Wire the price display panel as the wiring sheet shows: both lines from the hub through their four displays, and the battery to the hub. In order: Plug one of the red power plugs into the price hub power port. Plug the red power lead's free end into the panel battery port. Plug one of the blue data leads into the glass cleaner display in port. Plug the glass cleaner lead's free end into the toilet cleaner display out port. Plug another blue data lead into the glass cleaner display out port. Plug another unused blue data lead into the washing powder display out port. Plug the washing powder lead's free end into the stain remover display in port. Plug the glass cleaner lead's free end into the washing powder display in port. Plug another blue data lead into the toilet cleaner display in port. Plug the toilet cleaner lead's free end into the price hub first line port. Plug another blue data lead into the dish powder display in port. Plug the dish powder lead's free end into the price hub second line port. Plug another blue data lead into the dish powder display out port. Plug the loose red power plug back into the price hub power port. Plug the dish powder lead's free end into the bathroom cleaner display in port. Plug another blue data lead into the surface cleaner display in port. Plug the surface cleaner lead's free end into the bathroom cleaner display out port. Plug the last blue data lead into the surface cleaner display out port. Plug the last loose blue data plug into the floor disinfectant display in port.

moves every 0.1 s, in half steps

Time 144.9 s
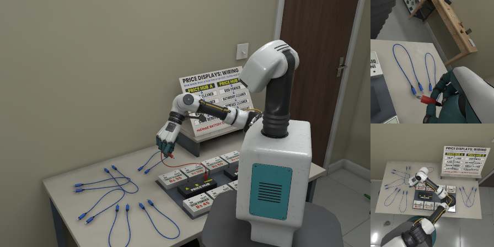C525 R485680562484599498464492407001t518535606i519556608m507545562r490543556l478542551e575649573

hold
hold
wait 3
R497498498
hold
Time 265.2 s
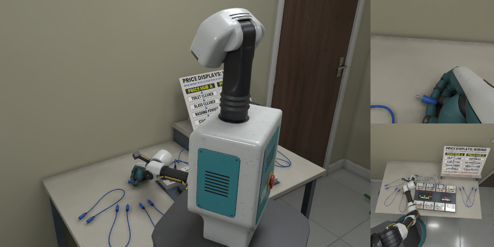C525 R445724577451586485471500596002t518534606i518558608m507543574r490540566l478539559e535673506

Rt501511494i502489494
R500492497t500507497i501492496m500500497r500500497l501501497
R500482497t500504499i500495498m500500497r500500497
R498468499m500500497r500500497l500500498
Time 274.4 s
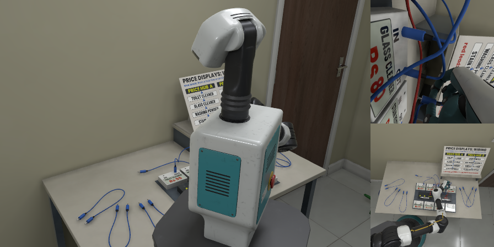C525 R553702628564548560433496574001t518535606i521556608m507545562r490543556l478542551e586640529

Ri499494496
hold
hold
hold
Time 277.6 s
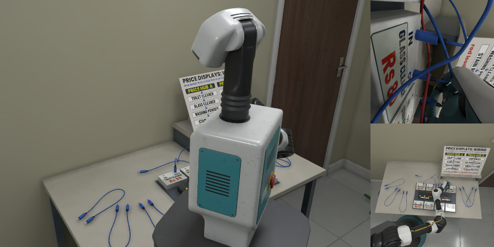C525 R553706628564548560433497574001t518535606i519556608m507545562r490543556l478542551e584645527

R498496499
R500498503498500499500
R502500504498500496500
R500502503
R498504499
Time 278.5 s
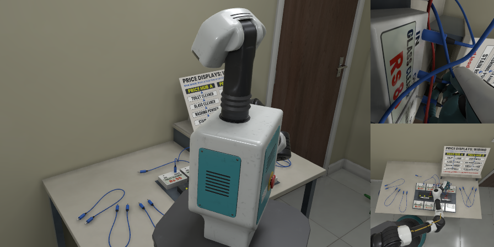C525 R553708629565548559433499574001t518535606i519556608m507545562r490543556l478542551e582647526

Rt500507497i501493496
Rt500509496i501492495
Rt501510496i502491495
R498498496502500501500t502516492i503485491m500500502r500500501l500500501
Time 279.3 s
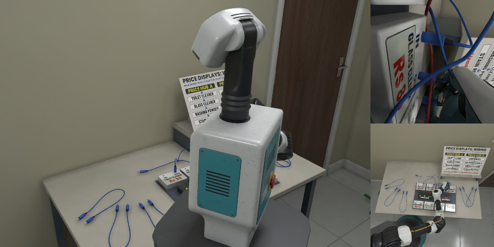C525 R553709628562549561433494574000t516536606i519556608m507545564r490543557l478542552e583647526

R498510493503500505500l500500499
R497514495
R497518495
R498520493
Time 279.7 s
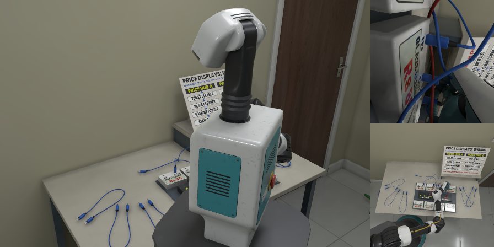C525 R553710627561549562433491574000t515536606i518557609m507545563r490543556l478542551e582649525

R499522494
R499524494
hold
R500512497
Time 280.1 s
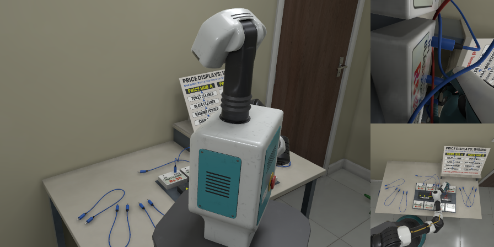C525 R552712627561549562433490573000t514537606i518557609m507545563r490543556l478542551e581650524

R500506497
R498502499
R500498500
R500496500
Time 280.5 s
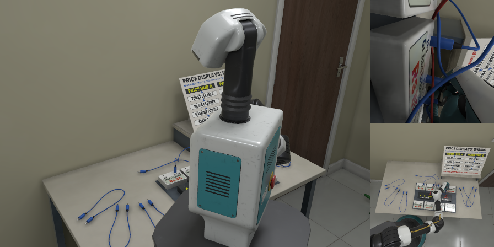C525 R553712627561550562433491573000t515537606i518557609m507545563r490543556l478542551e582650525

R498496499
hold
Rt506527480i506474478
hold
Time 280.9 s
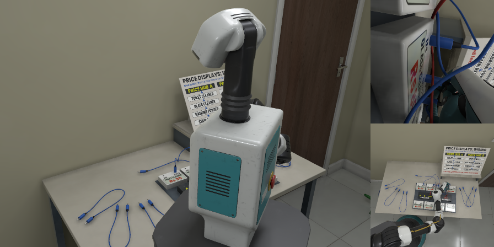C525 R553712627561550562433491573000t515537607i518557609m507545563r490543556l478542551e582649525

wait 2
R498496499i506474479
Rt505520486i504480485m500499502r500499502l501499501
Rt503506496i501495494m500499506r500498507l501498505
Rt502495500i499506498m499499510r500498506l501497506
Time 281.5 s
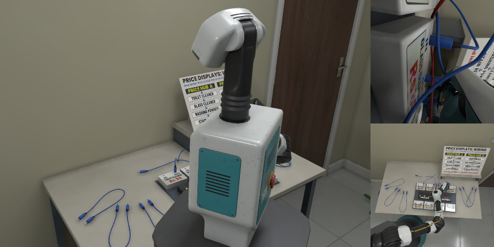C525 R553712627561550562433491573000t516536606i518557608m507544567r490541560l479540554e582649525

Rt502493501i499508499m499499509l500498506
Rt501492502i499508500m500499504r500500502
Rt500496500i499503501m500500502r500500502
Rt500499499r500500502l501500502
R498496499t500501499i500499500r500500502
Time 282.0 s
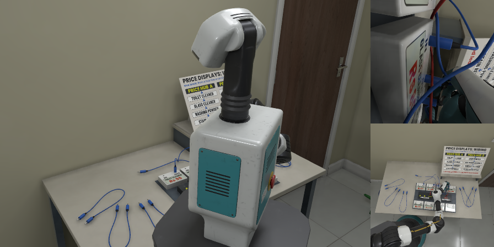C525 R553711627561550562433491573010t517529607i517565608m506543574r490540564l478539559e582649525

R495492493r500500502
R487486487
R479478478
R473470473502500501500
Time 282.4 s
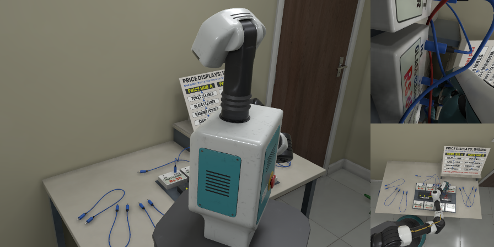C525 R551710625561550562433491574009t517530606i517565608m506543574r490540566l479539560e584648525

R473462473502504507500
R474460475503508512500
R468460472504514521500
R462462470505518527500
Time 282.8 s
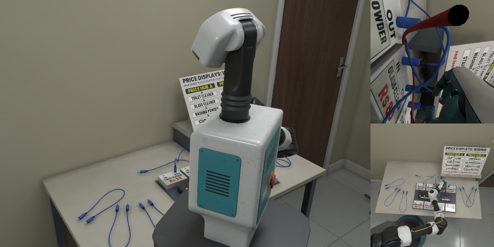C525 R545702620559554559438484577009t517530606i517565608m506543574r490540566l479539560e587643526

R457462471504518531500
R453466473502518532500
R450468473500516533500
R447470474498516532500
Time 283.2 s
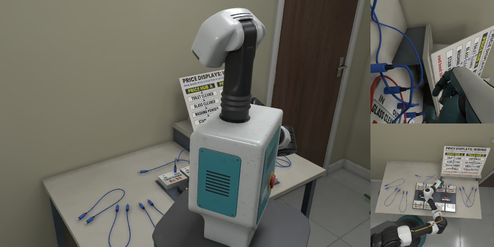C525 R535696614552567553454470583009t517530606i517565608m506543574r490540566l479539560e586643527

R445468477495516532500
R440470476492514532500
R436470475490512533500
R433472475487510533500
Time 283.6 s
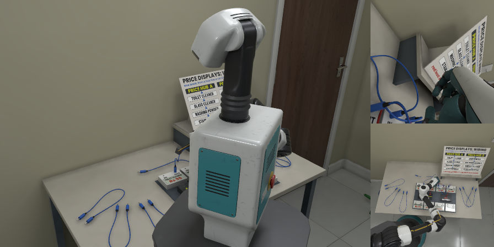C525 R525692609542578546468465588009t517530606i517565608m506543574r490540566l479539560e582645528

R429474477484506533500
R427476476482504532500
R425478476479500530500
R423480478478496528500
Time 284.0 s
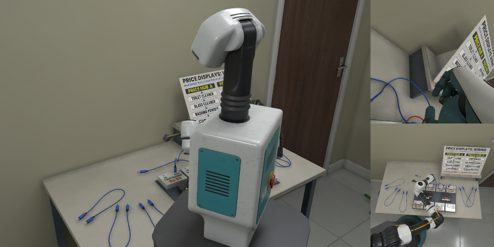C525 R508687603521592532481471594009t517530606i517565608m506543574r490540566l479539560e576648530

R424484481478494528500
R424488483478492528500
R426492485478490528500
R427496486478488528500
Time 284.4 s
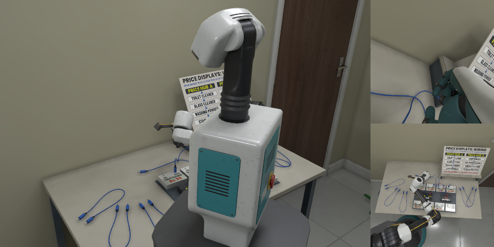C525 R491685599500599517480483597009t517530606i517565608m506543574r490540566l479539560e568651531

R427502489479486530500
R431508494481488531500
R436516498481490531500
R440524501481490531500
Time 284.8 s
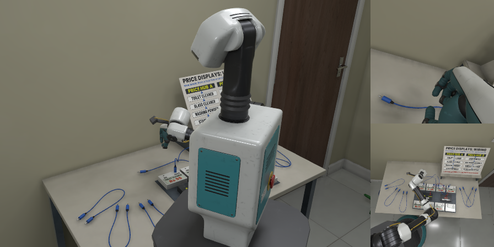C525 R477687597481598503475492596009t517530606i517565608m506543574r490540566l479539560e562654531

R445540508482494532500
R452554513484498530500
R462570513486500527500
R473578512490502523500
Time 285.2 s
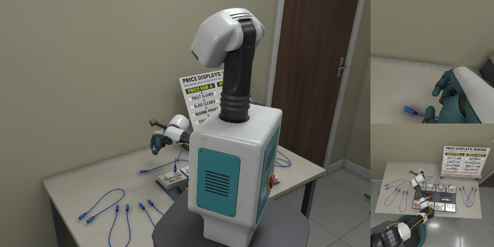C525 R465696599460591490472499596009t517530606i517565608m506543574r490540566l479539560e553659528

R482572506495504516500
R489554501498504509500
R497532498
hold
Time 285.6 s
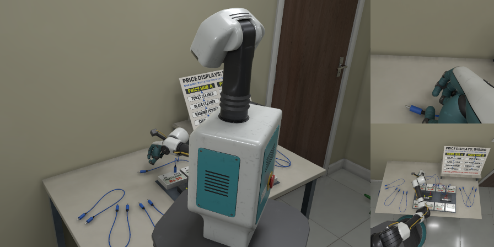C525 R461710600451586487474500597009t517530606i517565608m506543574r490540566l479539560e547663524

hold
hold
hold
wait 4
R491504493
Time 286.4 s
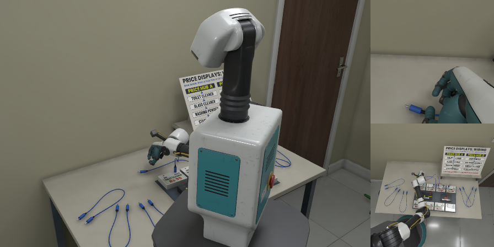C525 R462711600451586487474500597009t517530606i517565608m506543574r490540566l479539560e547663524

R480514490
R474524487
R476528489
R483530489
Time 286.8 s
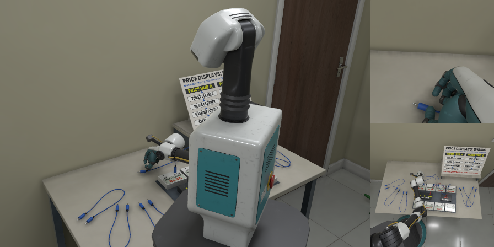C525 R457717598451586487474500597009t517530606i517565608m506543574r490540566l479539560e541665521

R491528493
R497524495
R500518497
R500514497
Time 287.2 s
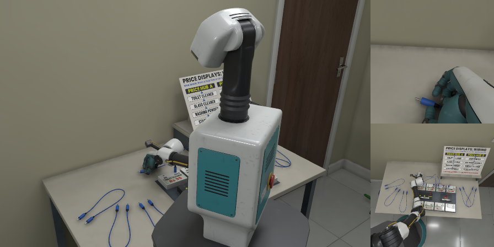C525 R456722598451586487474500597009t517530606i517565608m506543574r490540566l479539560e538666520

R500510497
R500508497
R500506497
hold
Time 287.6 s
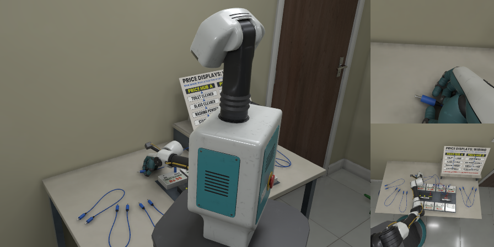C525 R456724598451586487474500597009t518530606i518565608m506543574r490540566l479539560e536666519

R501500498
Rt500504500i501495500
hold
Ri501495500
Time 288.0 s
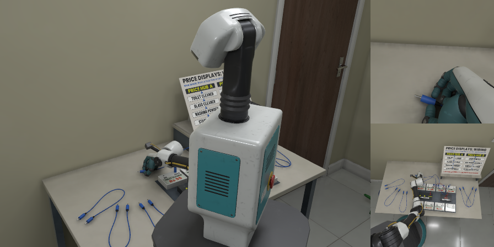C525 R456724598451586487474500597004t518533606i518561608m506543574r490540566l479539560e536666519

Rt499502500i500495500
Rt499502500i500495500
Rt500499500i500499500
Rt500503498i501495498m500500499r500500499l500501499
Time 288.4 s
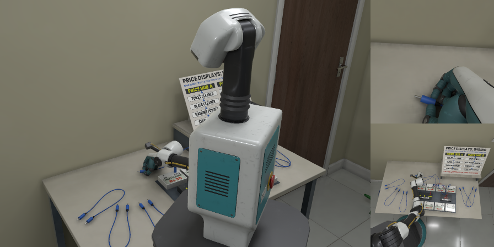C525 R456724598451586487474500597002t518533606i518558608m506543574r490540566l479539560e536666519

Rt501508496i502491495m500500497r500500497l500500497
Rt501512495i502489494l501500497
R501490496t501511495i502489494m500500497r500500497l501500497
R500480497t501511495m500500497r500500497l501501497
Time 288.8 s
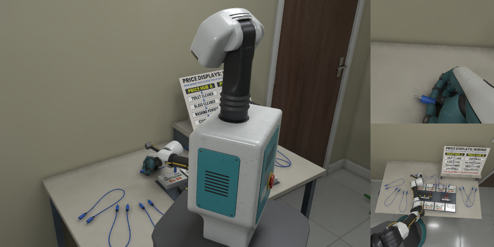C525 R456724598451586487474500597000t518535606i520556607m506543571r490540563l479539557e536666519

R500468500t501510495i501491495m500500497
R501458498t501506497i499494497m500500497r500500497l500500498
R500446497t500505498i498495498m500500497l500500498
R500442497m500500497r500501497l500500498
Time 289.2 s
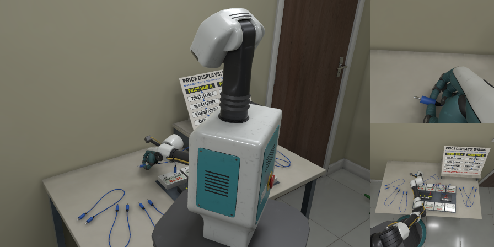C525 R456716598451586487474500597000t517534606i519556608m506543567r490540559l479540554e540666520

R500460497m500500497l500501498
Rt501506497i501494497
Rm500501498r499501499l500501499
hold
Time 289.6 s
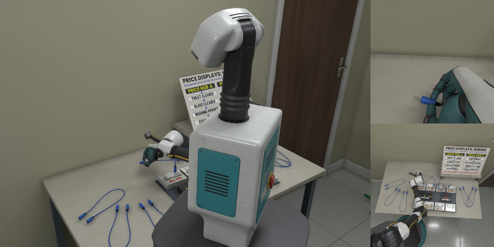C525 R456712598451586487474500597001t517534606i519556608m506544564r490541557l479541552e542665521

hold
R502472494503498500500m500501499r500501499l500501499
R504448488504492495500
R506436477507484488500
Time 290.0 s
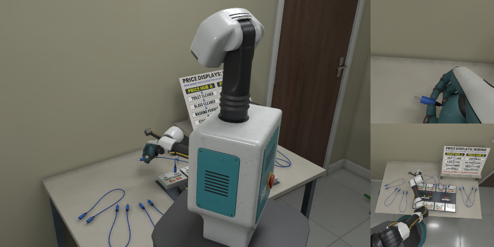C525 R456706597454588487471499596001t517534606i519556608m506545562r490542556l478542551e544664522

R509438466511476483500t501507497i501493497r500501500
R511446460513472480500t501509496i501492496
R513458461513470480500t501510495i502491495
R513468461513470480500t501511494i502490494
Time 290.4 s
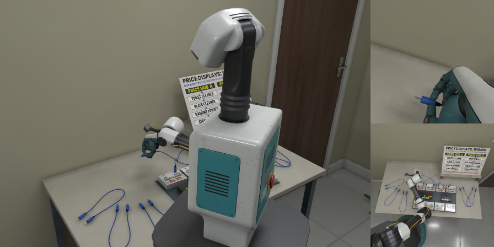C525 R459696589469594488452495588001t517534606i519556608m506545562r490543556l478542551e550662525

R514472463515470478500t502512494i502489494
R515476461512470479500i502489493
R517478462512470479500
R517480465513470480500
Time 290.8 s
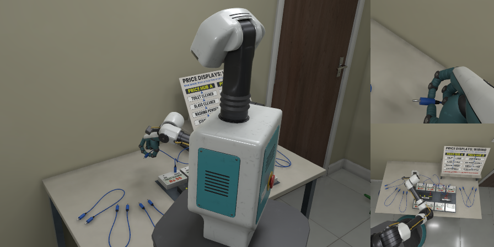C525 R464692582486599493434496575000t516535606i525554607m506545562r490543556l478542551e554660526

R517482465513470480500
R519486466512472481500
R519484466513470480500i496491495
R520486468512470479500t504513493i496490494
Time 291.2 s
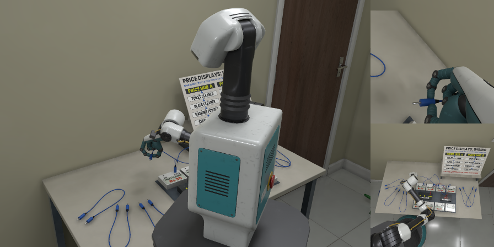C525 R468689575501600502419500559000t516535606i526554607m506545562r490543556l478542551e558659526

R522486469512470479500t504512494i495491495
R522488472513472480500t505513493i497489494
R523488475515472481500t504513493i501489494
R526490477513472480500t503511494i502491495
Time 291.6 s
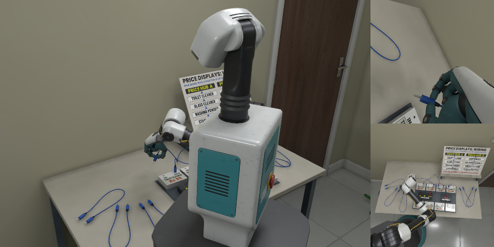C525 R473688571512599511410506543001t519535607i519555608m506545562r490543556l478542551e561658526

R526490480515472478500t502510495i501492495
R528492484517474478500t501506497i499494497r500500499
R530494491519476476500
R536496506521484476500i500495497
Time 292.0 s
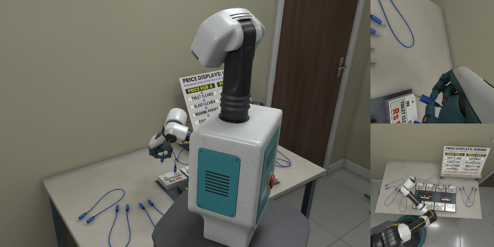C525 R481686569526592529405518526001t519534606i519556609m506545562r490543556l478542551e563658526

R540502521526492477500
R540508537528506481500
R538512548528518487500i501494496
R535514553528524494500
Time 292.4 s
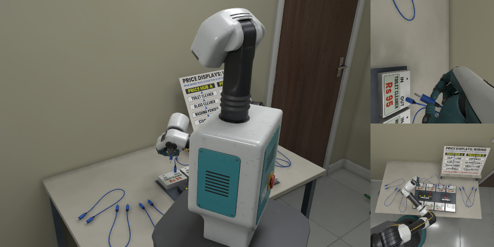C525 R490688578538581544410523536001t519535606i518556608m506545562r490543555l478542551e564661522

R532514550528526497500t500508497i501492496
R531514548527528498500t500509496i502491495
R531516545527528498500t500510495i502490494
R529516541528528499500t501511495i502489494
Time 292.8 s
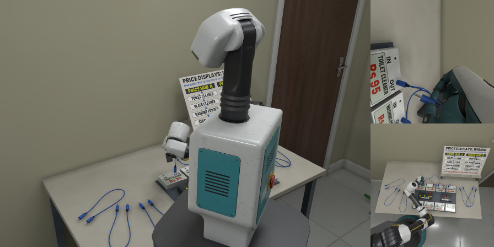C525 R496691588547573549418517554001t519535606i518556608m506545562r490543555l478542551e563664518

R527516537530526501500t501512494i502488493
R526518531531522499500
R525522527532520498500
R520524520534516496500i498488492
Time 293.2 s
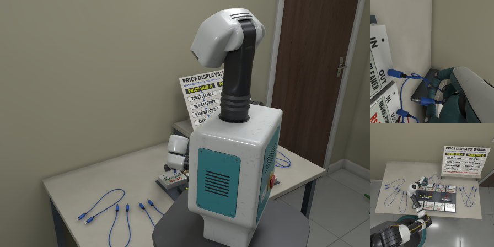C525 R503696596558560555430502571000t517535607i524555608m506545562r490543555l478542551e561668512

R514522514531512496500
R509520507527506495500
R504518501519504495500t503511494i502491494
R501512498511500496500t502507497i501494497
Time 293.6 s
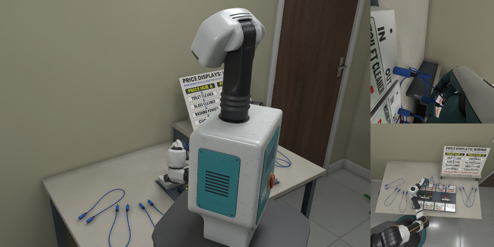C525 R505700598562549562433492574001t518535607i519556608m506545562r490543555l478542551e558672507

Rt502506497i501495497
hold
hold
Rt500506497
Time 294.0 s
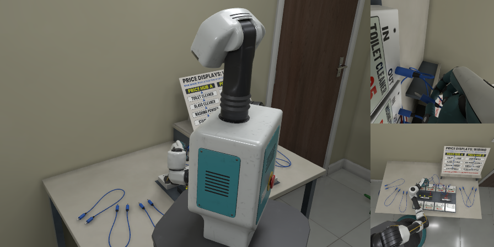C525 R505700598562548562432492573001t519535607i518556608m506545562r490543555l478542551e558672507

R500496500500500497500
R503498500497502495500
R504504501492502494500
R505508504491500493500
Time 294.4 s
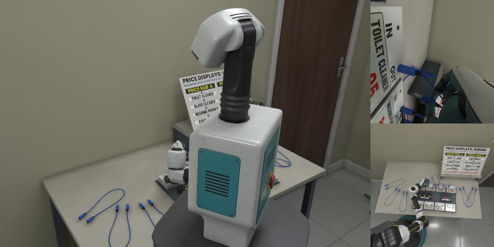C525 R506701598564548560433497574001t519535606i518556608m506545562r490543555l478542551e557672507

R503512502493500492500
R502518501
R501520498497500498500
R501518498498500499500
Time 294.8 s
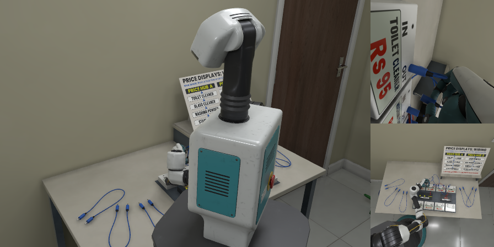C525 R507705599566547559433501574001t519535606i518556608m506545562r490543555l478542551e556672507

R498514499
R498508499
R501506498
R501506498
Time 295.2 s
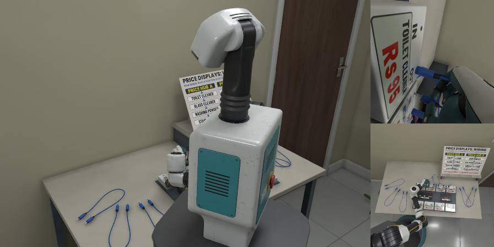C525 R507707599566547559433501574001t519535606i518556608m506545562r490543555l478542551e555672507

R500506497
Rt500506497i502493496
Rt500508497i501492496
Rt501509496i502491495
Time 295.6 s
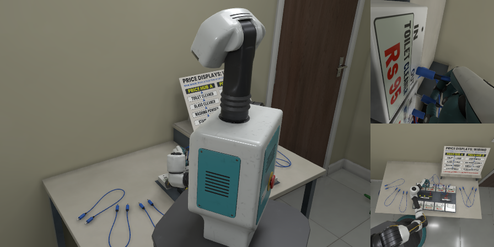C525 R506708599565547559433501574001t517535606i518556608m506545562r490543555l478542551e555672507

Rt501510495i502490494
Rt501511494i502489493
Rt502512494i502488493
R500500497
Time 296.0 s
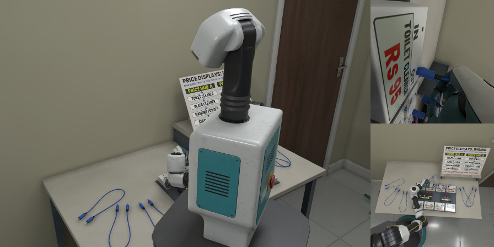C525 R506708599565547559433501574000t517536606i518556608m506545562r490543555l478542551e555672507

R500490497
R500482497
Rt501510495i502489494
Rt501506497i502493496
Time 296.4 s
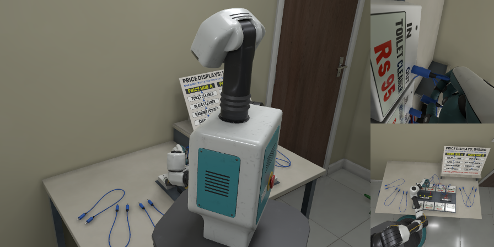C525 R506706599565548559433501574000t518535606i518556608m506545562r490543555l478542551e555672507

Rt500505498i501494497
hold
hold
R498496499502500501500t501506497
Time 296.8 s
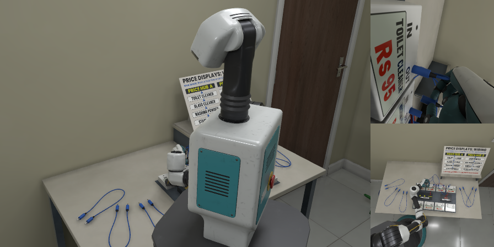C525 R507706599566547559433501574001t517535607i518556608m506545562r490543555l478542551e555672507

R498496499503500502500
R498498499505500504500
R498500499
R500504497500500503500
